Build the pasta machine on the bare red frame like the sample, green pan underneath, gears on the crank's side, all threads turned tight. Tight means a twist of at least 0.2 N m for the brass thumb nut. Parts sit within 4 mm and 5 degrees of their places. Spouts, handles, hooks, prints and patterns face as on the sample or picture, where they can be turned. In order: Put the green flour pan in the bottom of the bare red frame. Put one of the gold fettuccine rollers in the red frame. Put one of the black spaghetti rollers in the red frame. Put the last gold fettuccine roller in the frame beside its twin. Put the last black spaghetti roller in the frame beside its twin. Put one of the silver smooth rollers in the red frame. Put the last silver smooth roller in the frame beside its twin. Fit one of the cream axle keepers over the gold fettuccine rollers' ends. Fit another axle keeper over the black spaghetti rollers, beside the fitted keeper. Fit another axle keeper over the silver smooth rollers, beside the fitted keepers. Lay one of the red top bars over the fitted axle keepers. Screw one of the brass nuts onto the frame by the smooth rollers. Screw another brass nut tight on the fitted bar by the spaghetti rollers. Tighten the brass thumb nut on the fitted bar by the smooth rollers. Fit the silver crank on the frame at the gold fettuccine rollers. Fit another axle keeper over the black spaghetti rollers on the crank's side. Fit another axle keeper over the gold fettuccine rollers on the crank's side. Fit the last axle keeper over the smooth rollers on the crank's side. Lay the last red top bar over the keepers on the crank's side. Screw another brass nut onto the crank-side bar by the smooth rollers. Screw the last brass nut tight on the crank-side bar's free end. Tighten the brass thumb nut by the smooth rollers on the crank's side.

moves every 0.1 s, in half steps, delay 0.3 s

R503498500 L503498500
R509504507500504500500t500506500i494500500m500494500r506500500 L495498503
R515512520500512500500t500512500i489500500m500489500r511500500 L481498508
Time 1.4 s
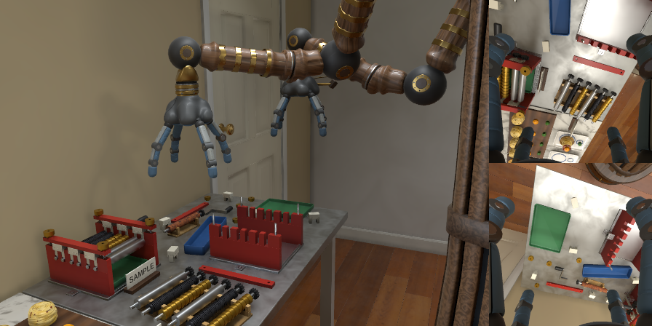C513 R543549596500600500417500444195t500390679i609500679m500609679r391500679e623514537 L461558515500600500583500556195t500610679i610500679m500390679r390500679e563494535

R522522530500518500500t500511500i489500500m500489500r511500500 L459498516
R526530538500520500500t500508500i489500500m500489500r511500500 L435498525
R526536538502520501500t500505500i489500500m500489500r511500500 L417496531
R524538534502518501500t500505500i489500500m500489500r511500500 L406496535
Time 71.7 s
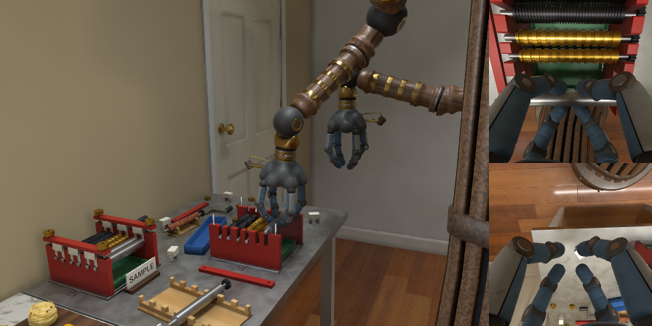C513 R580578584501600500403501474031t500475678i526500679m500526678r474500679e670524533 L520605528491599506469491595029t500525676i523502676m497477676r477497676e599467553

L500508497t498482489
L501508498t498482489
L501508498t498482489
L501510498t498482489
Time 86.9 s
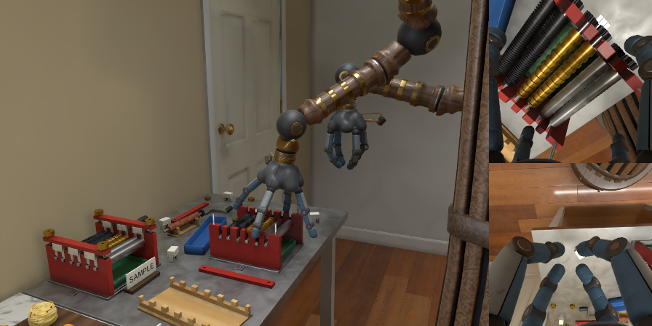C513 R580578584501600500403501474031t500475678i526500679m500526678r474500679e669524533 L515604531481598508546501589195t500607679i620500675m501392680r374500673e616479536

Lt500501500i511500492r487500490
hold
L501498496i501500499r496500497
Li491500507r506500504
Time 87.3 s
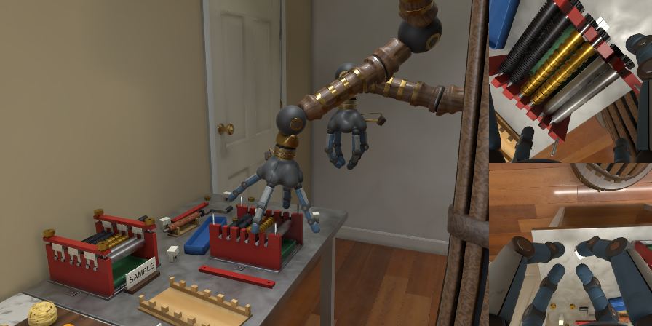C513 R580578584501600500403501474031t500475678i526500679m500526678r474500679e669524533 L515602531481598508546501589195t500609679i640500662m500391679r363500665e616479537

Li479500514r519500512
Li471500517r527500515
Li474500513r524500512
hold
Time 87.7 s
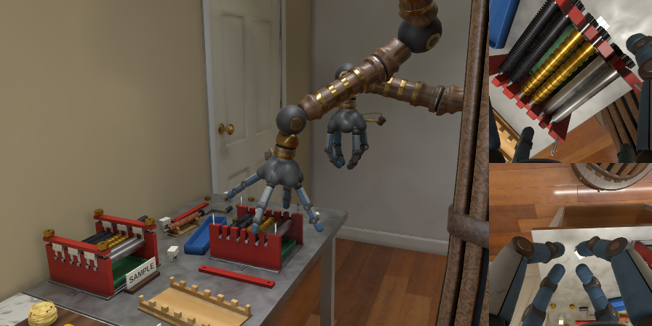C513 R580578584501600500403501474031t500475678i526500679m500526678r474500679e669524533 L515602531481598508546501589195t500610679i639500663m500390679r362500665e616478536

hold
Li498500501
hold
R507498501 L498490499t500494500i494500500m500506500r506500500
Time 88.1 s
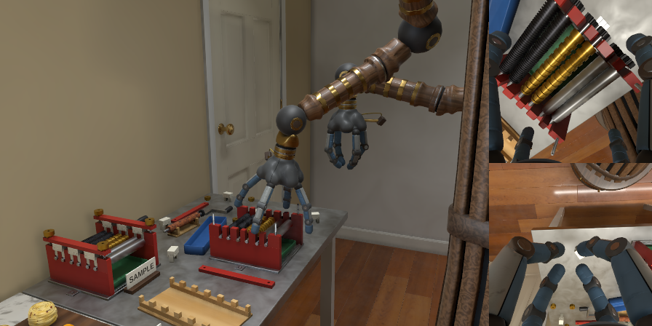C513 R580578584501600500403501474031t500475678i526500679m500526678r474500679e669524533 L515602531481598508546501589195t500610679i611500678m500390679r389500678e616478537

R521498506 L497474498t500489500i488500500m500511500r512500500
R542500518e532498508 L485464496500508500500t500489500i489500500m500512500r511500500
R565500528 L467462497498518499500t500492500i489500500m500511500r511500500
R580498535 L451468494496524499500t500494500i489500500m500511500r511500500
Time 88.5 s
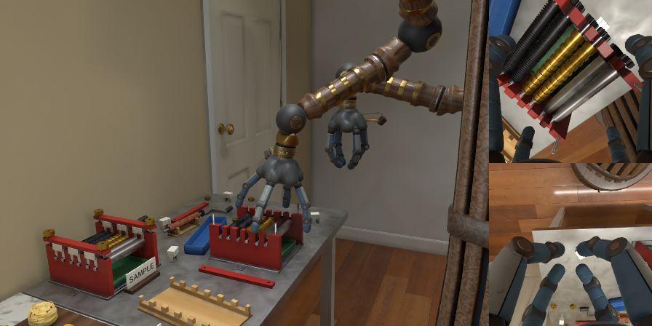C513 R582578585501600501403501474031t500475678i526500679m500526678r474500679e671524533 L514600531481598508546501589187t500603679i603500679m500397679r396500679e616477537

R586498540 L441480494494528498500t500495500i489500500m500511500r511500500e460544483
R589500539 L437488493495530496500t500494500i489500500m500511500r511500500
R592500539 L435490492497532498500t500493500i489500500m500512500r511500500
R593500540 L434490494497532498500t500492500i489500500m500512500r511500500
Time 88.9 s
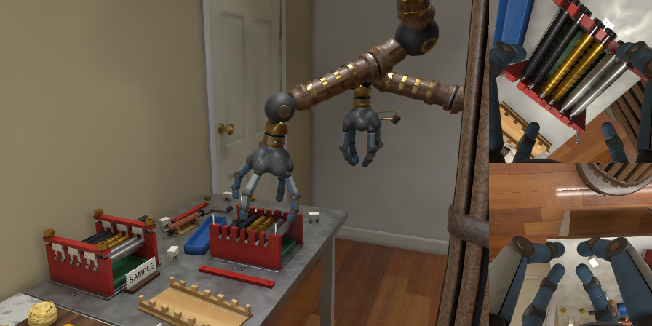C513 R599578593500600501403500474031t500475678i526500679m500526678r474500679e684523534 L505593530483598508561504579163t500593679i589500679m500411679r411500679e611483535

R592498542e551488500 L435490495497530498500t500492500i489500500m500512500r511500500
R592498542 L437490493497530498500t500491500i489500500m500512500r511500500
R592500542 L437488493497532498500t500491500i488500500m500512500r512500500
R587500538 L435488492497532498500t500491500i488500500m500512500r512500500
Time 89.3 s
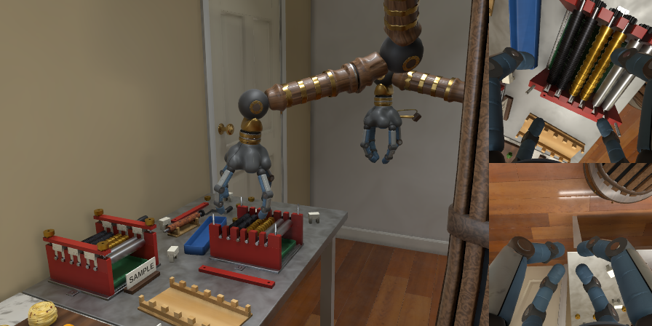C513 R619578602500600500403500474031t500475678i526500679m500526678r474500679e696520533 L490591529488599508578505562139t500584679i576500679m500425679r424500679e599494530

R581498533 L435490492497530498500t500491500i488500500m500512500r512500500
R565498528 L435490495497530498500t500490500i488500500m500512500r512500500
R542498518 L435490495497532498500t500489500i487500500m500512500r513500500
R524498509 L437490493497532498500t500488500i487500500m500512500r513500500
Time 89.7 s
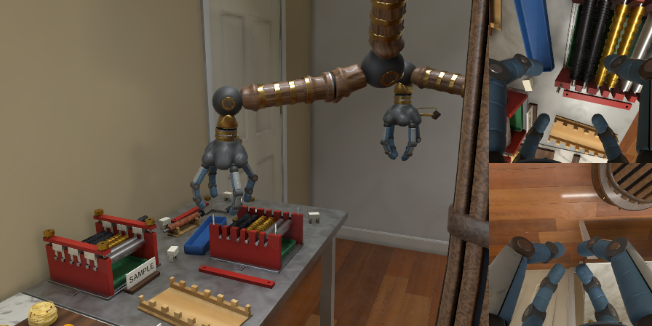C513 R639578612500600500404500474031t500475678i526500679m500526678r474500679e705517531 L476589528492599507591504541113t500572679i562500679m500440679r438500679e584502524

L437488493497530500500t500487500i487500500m500512500r513500500
L435488492497530500500t500487500i487500500m500513500r513500500
L437490493497532498500t500486500i487500500m500512500r513500500
L437490493497532498500t500486499i494500499m500506499r506500499
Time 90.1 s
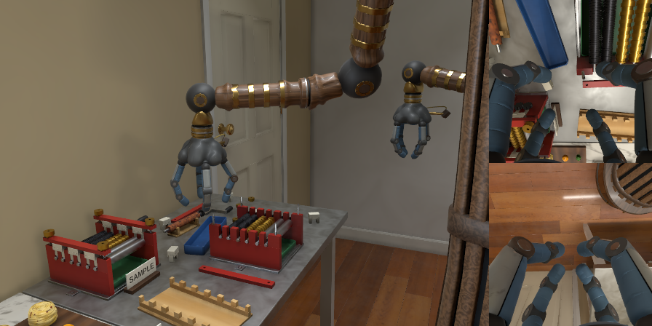C513 R645578615500600500404500474031t500475678i526500679m500526678r474500679e707517531 L462586527496600504598503517084t500558680i546500679m500454679r453500679e569507519

L437488493497530500500t500486499i495500499m500505499r505500499
L444488494497526500500t500497498i494500498m500506498r506500498
L457490497497522500500t500492496i484500494m500516494r517500494
L473494499499514502500t500496501i500500501m500500501r501500501
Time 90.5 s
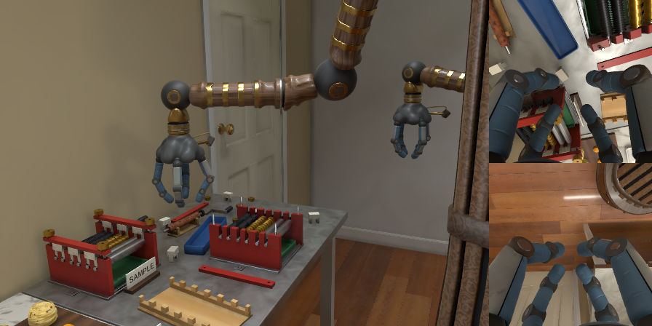C513 R645578615501600501403501474031t500475678i526500679m500526678r474500679e707517531 L448584526499600501600501493055t500540679i536500679m500465679r464500679e553506518

L490496497t500499502i504500502r496500502
Lt500500502
hold
L501500498500500500500m500499500
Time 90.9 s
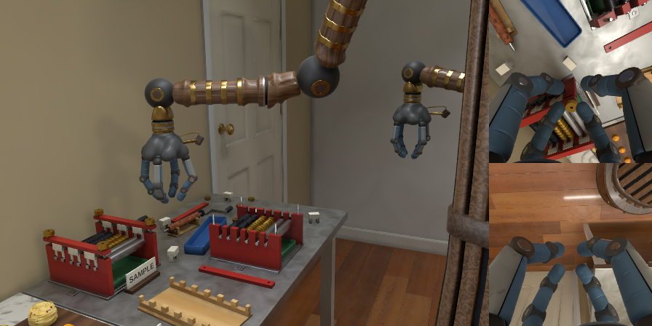C513 R645578614501600501403501474031t500475678i526500679m500526678r474500679e707517531 L442583526500600500598500482045t500535679i530500678m500470678r470500678e545505518

Lt500499500
hold
L501498498
hold
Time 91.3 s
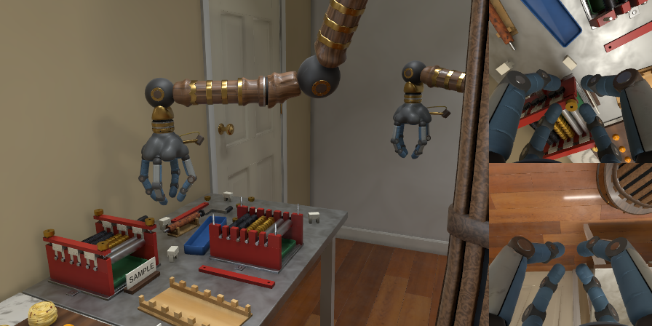C513 R645578614501600501403501474031t500475678i526500679m500526678r474500679e707517531 L442583526500600500598500482048t500534679i533500679m500467679r467500679e546505518

R500500497 L503498500
L503498500
hold
hold
hold
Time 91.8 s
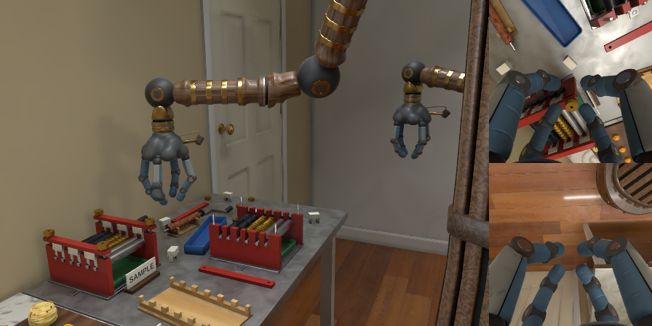C513 R645578614501600501403501474031t500475678i526500679m500526678r474500679e707517531 L442583526500600500598500482047t500534679i533500679m500467679r467500679e546505518

R501500498 L501498498
R501504498
R500508497e502508507 Le498504509
R501510496e502514507 Le498510509
R501514498e498518503 Le498514506
R501516498e494520501 Le498514506
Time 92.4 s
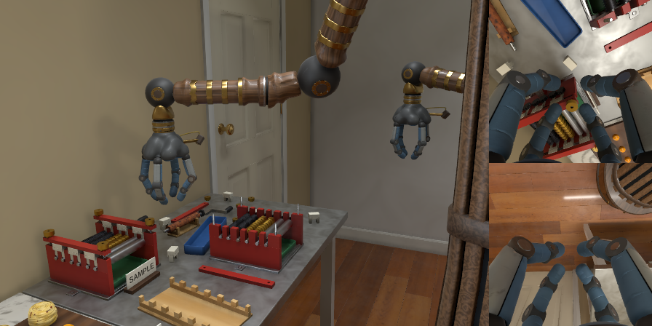C513 R645579614501600501403501474031t500475678i526500679m500526678r474500679e707517531 L442583526500600500598500482047t500534679i533500679m500467679r467500679e546505519

R500520497e494524501 Le498516509
R500522497e496528502 Le498520509
R501526498e496530502 Le497522508
R501530498e496532502 Le495524509
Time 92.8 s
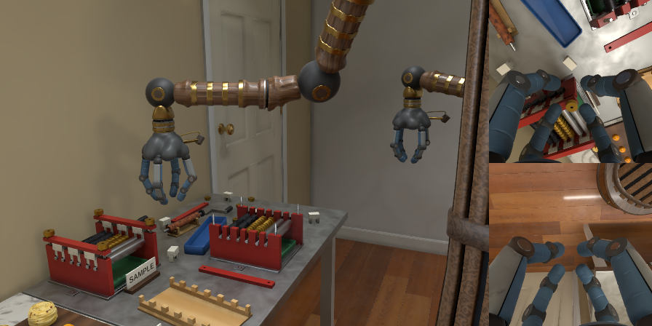C513 R645583614501600501403501474031t500475678i526500679m500526678r474500679e708521531 L442583526499600500598501482047t500534679i533500679m500467679r467500679e546509520

R501532498e496536502 L501496498e497526510
R501534498e496538502 Le497528510
R501534498e496540502 Le494530511
R500536497e496542502 Le494530511
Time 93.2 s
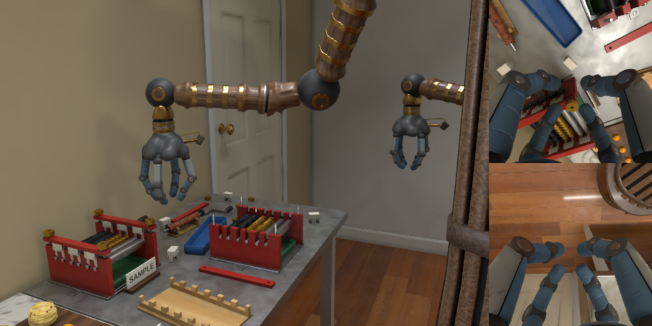C513 R645590614501600501404501474031t500475678i526500679m500526678r474500679e708528531 L442583526499600500598501482047t500534679i533500679m500467679r467500679e546515522

R500540497e496542502 Le493530512
R501542498e496542502 Le493530512
R501542498e496542502 Le493530512
R501542498e496542502 Le493530512
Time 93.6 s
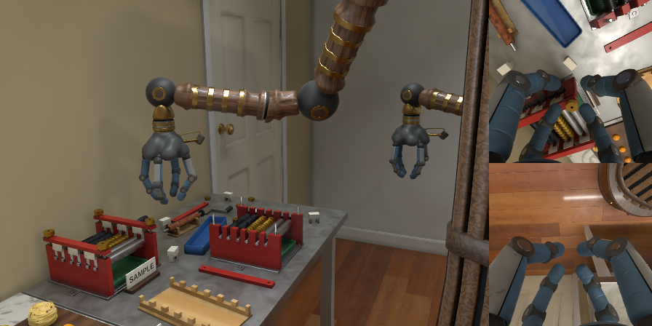C513 R645600614501600501403501474031t500475678i526500679m500526678r474500679e708537531 L442583526499600500598501482047t500534679i533500679m500467679r467500679e546522524

R500542497e496542502 Le491530511
R500544497e496542502 Le490528513
R501544498e494542501 Le490528513
R501540498e494542501 Le490528513
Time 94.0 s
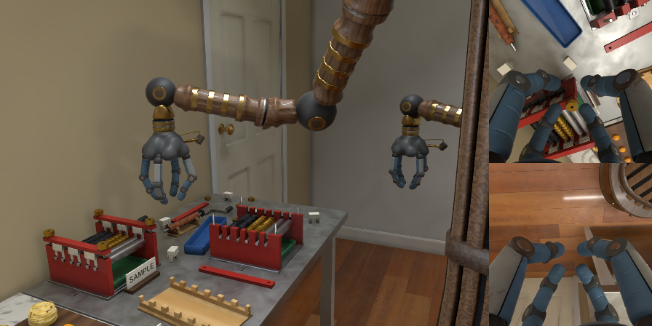C513 R645609614501600500403501474031t500475678i526500679m500526678r474500679e708546531 L442583526499600500598501482047t500534679i533500679m500467679r467500679e545529526

R500538497e496542502 Le490528513
R500540497e496542502 L500500497e490528513
R501538498e496542502 Le489528511
R501538498e496542502 Le489526511
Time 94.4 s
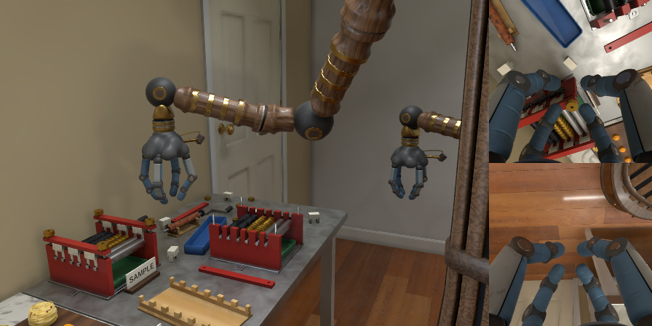C513 R645618614501600500403501474031t500475678i526500679m500526678r474500679e708555531 L442583526499600500598501482047t500534679i533500679m500467679r467500679e544536528

R501538498e496542502 Le489526511
R501536498e496542502 Le489526511
R498534499e496542502 Le487526513
R498532499e495542503 Le487526513
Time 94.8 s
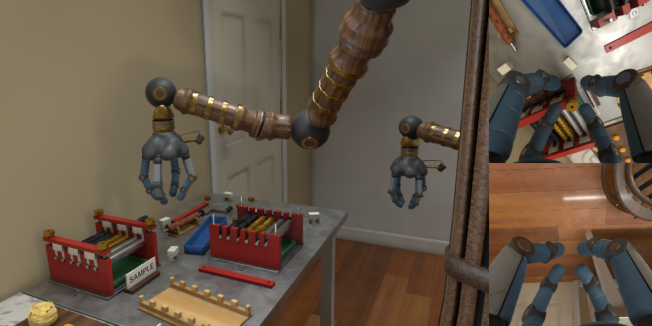C513 R645627614501600500403501474031t500475678i526500679m500526678r474500679e708564531 L442583526499600500598501482047t500534679i533500679m500467679r467500679e542542531

R501530498e496542502 Le489524511
R501526498e496534502 Le490520510
R501524498e496528502 L501500498e493512512
R501520498e496522502 Le495504516
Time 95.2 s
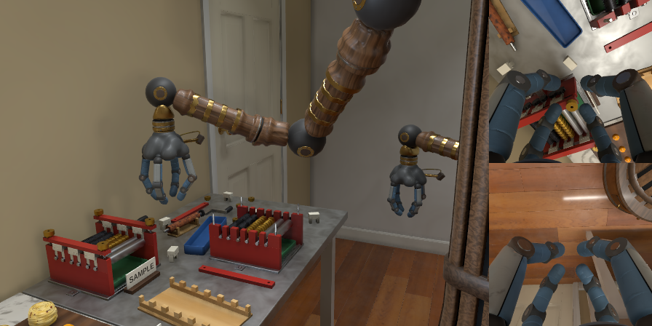C513 R645635614500600501404501474031t500475678i526500679m500526678r474500679e708573531 L442583526499600500598501482047t500534679i533500679m500467679r467500679e540548533

R501518498e496520502 Le496502515
R501516498e496518502 Le497502513
R500512497e496514502 L500502497
R500508497e496510502
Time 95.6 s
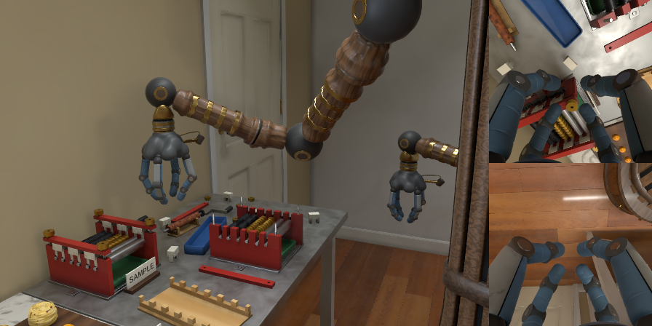C513 R645640614501600501403501474031t500475678i526500679m500526678r474500679e708578531 L442583526500600500598500482047t500534679i533500679m500467679r467500679e539550536

R501504498e496506502
hold
hold
L501482498e498478519
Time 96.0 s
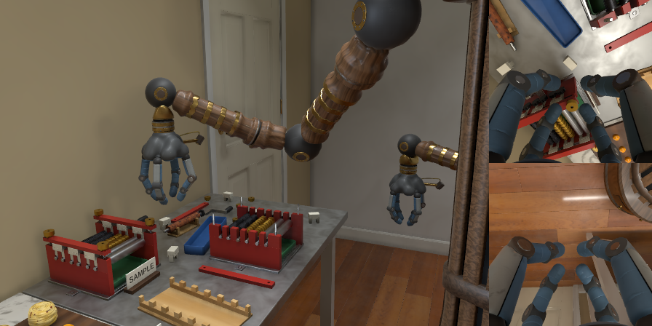C513 R645642614501600501404501474031t500475678i526500679m500526678r474500679e708580531 L442583526500600500598500482047t500534679i533500679m500467679r467500679e538551537

L501468498e496466530
L502474501e496468528
L500494500500502500500e500478520
L500524497e510478520
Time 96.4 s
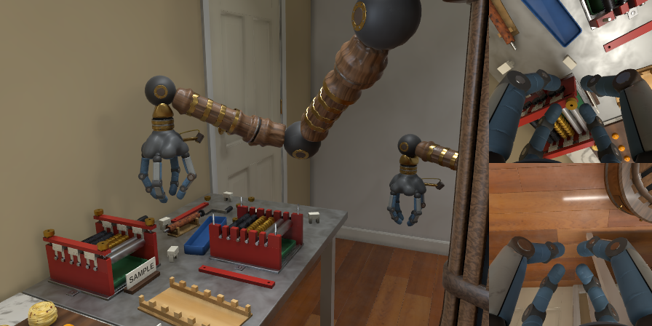C513 R645642614501600501403501474031t500475678i526500679m500526678r474500679e708580531 L442579526500600500598500482047t500534679i533500679m500467679r467500679e538547541

L500552497e517474526
L501568498e519474528
L500572500e516474525
L501572498e512480517
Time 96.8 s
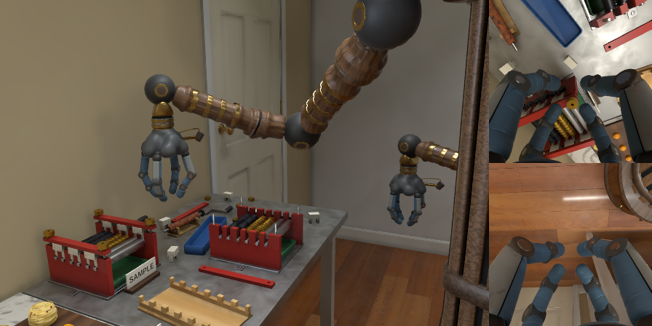C513 R645642614501600501403501474031t500475678i526500679m500526678r474500679e708580531 L442584526500600501598500481047t500534679i533500679m500467679r467500679e540542546

L503572500e510502500
L501572498e508522486
L500570497e506526482
L500556497500500500500
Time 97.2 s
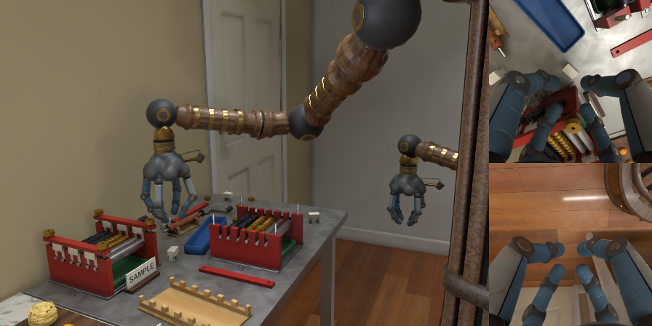C513 R645642614501600500404501474031t500475678i526500679m500526678r474500679e708580531 L442601526500600500598500481047t500534679i533500679m500467679r467500679e543539549

L501538498
L501518498
hold
L501500498
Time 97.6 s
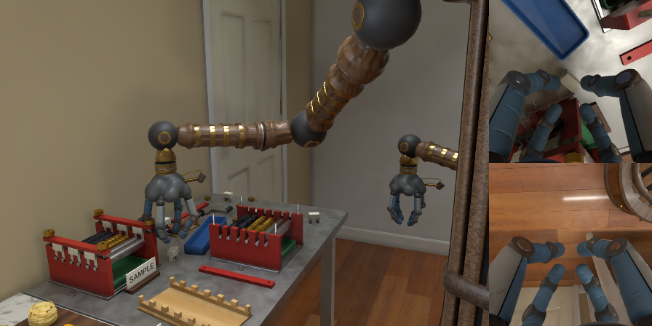C513 R645642614501600501403501474031t500475678i526500679m500526678r474500679e708580531 L442613526501600500598499481047t500534679i533500679m500467679r467500679e544543546

hold
hold
hold
hold
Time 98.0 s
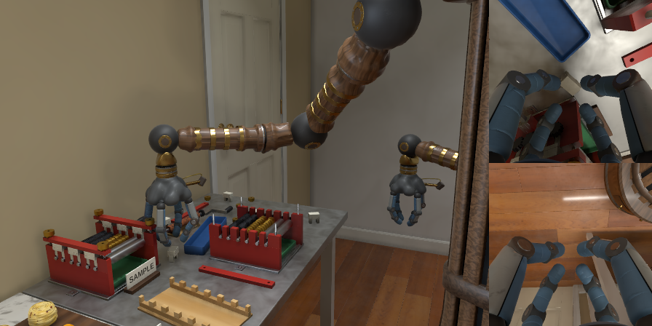C513 R645642614501600500403501474031t500475678i526500679m500526678r474500679e708580531 L442614526500600500598500481047t500534679i533500679m500467679r467500679e544544545

L500500497
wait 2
L500498497
hold
L500506497
L501516498
L501526498
L500532500
L501530498500498500500
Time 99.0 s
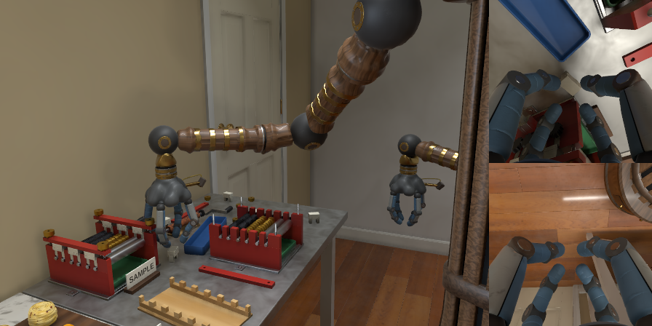C513 R645642614501600500403501474031t500475678i526500679m500526678r474500679e708580531 L442616526500600500598500481047t500534679i533500679m500467679r467500679e544544545

L500522497
L500512497
L501504498
hold
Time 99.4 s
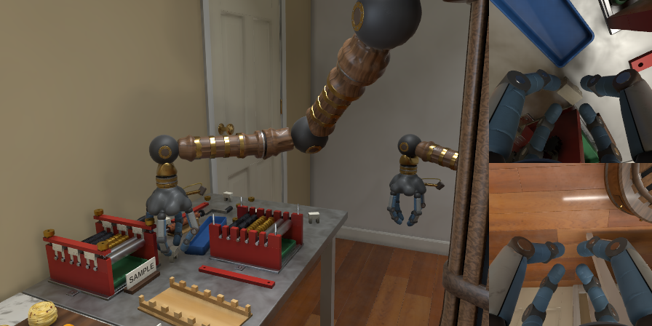C513 R645642614501600501403501474031t500475678i526500679m500526678r474500679e708580531 L442622526500600500598500482047t500534679i533500679m500467679r467500679e544547543

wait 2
Lt500495500i495500500m500506500r505500500
Lt500489500i489500500m500511500r511500500
Lt500488500i488500500m500512500r512500500
Lt500494500i494500500m500506500r506500500
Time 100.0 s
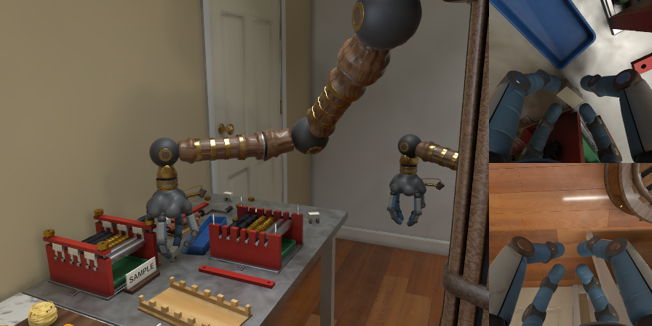C513 R645642614501600501403501474031t500475678i526500679m500526678r474500679e708580531 L442623526500600500598500482047t500533679i533500679m500467679r467500679e544547543

Lt500499498i495500497m500504497r505500497
Lt500498497i491500494m500506495r509500494
Lt500496497i489500493m500508495r512500493
Lt500497498i489500494r511500494
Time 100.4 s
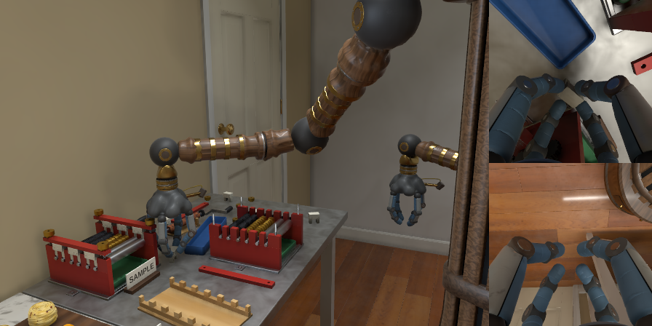C513 R645642614501600501403501474031t500475678i526500679m500526678r474500679e708580531 L442623526500600500598500482025t500522679i526500680m500477679r474500680e544547543

hold
Lm500504498
hold
hold
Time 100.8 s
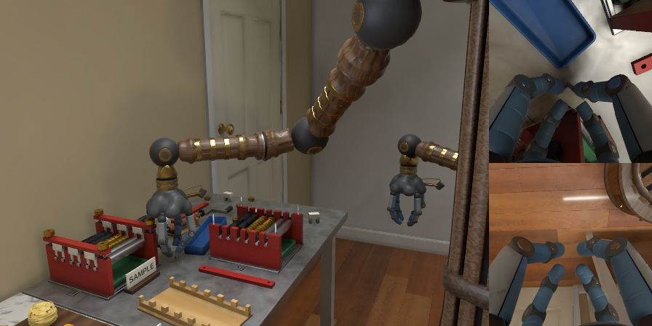C513 R645642614501600500403501474031t500475678i526500679m500526678r474500679e708580531 L442623526500600500598500482019t500520676i525500678m500482676r475500678e544547543

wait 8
L500488497
L500470497e499488512
L504446498500498500500e501478518
L510420497500494500500e504470524
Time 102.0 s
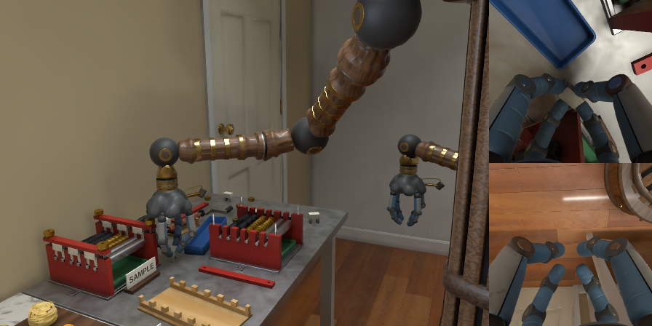C513 R645642614501600500403501474031t500475678i526500679m500526678r474500679e708580531 L442622526500600500598500482019t500521676i525500678m500482676r475500678e544547543

L522404495500486500500e512464530
L540402491500472500500e524462534
L561410487500458500500e540460537
L579424483498446499500e557460537
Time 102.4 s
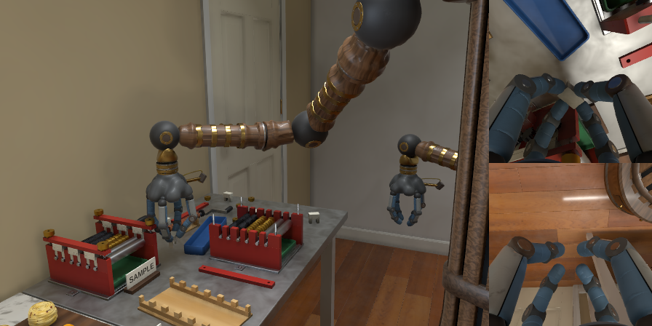C513 R645642614501600500403501474031t500475678i526500679m500526678r474500679e708580531 L444606526500600500599500487019t500521676i525500678m500482676r475500678e546541548

L594442480500434497500e570460534
L604460478500426497500e581460530
L608472476500424497500e586460527
L609478479500424497500e590456522
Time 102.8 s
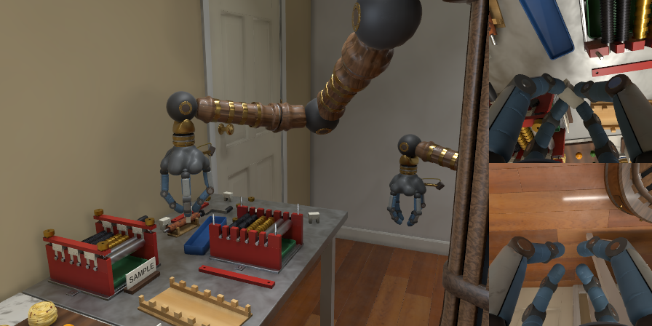C513 R645642614501600500403501474031t500475678i526500679m500526678r474500679e708580531 L460589523499600501596501527019t500521676i525500678m500482676r475500678e559532556

L601484478500428497500e586456517
L589490481498438496500
L565510485498454496500
L539538490500470497500
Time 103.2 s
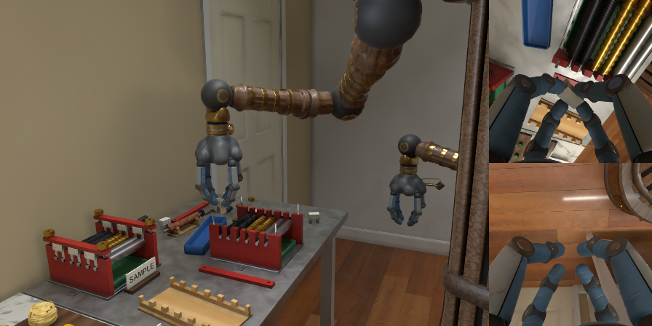C513 R645642614501600500403501474031t500475678i526500679m500526678r474500679e708580531 L484584519498600501567500574019t500521676i525500678m500482676r475500678e579523561

L518552494498484499500
L505546497
L501530498
L501512496
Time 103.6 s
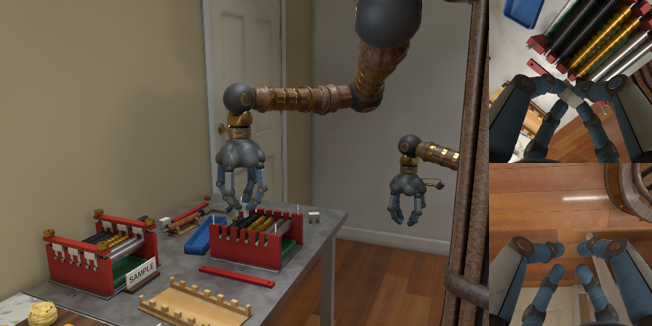C513 R645642614501600500404501474031t500475678i526500679m500526678r474500679e708580531 L494590517499600500546500589019t500521676i525500678m500482676r475500678e588521560

hold
L500500497
hold
hold
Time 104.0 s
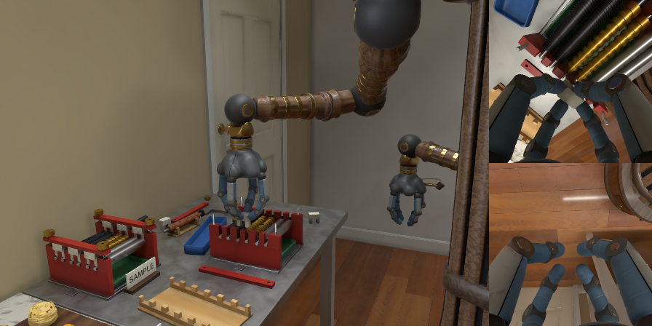C513 R645642614500600500403501474031t500475678i526500679m500526678r474500679e708580531 L494594517499600500546500589019t500521676i525500678m500482676r475500678e589523559

L497512498501500498500
L496526499502500497500
L496530499
L498526499
L501520498
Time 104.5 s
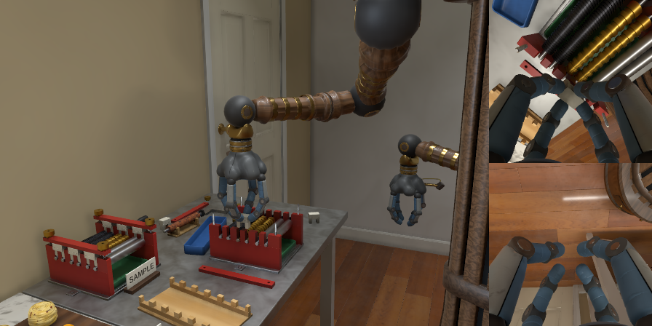C513 R645642614500600500403501474031t500475678i526500679m500526678r474500679e708580531 L494597517501600501546499589019t500521676i525500678m500482676r475500678e587524559

L501514498
L500508497i489499495
hold
hold
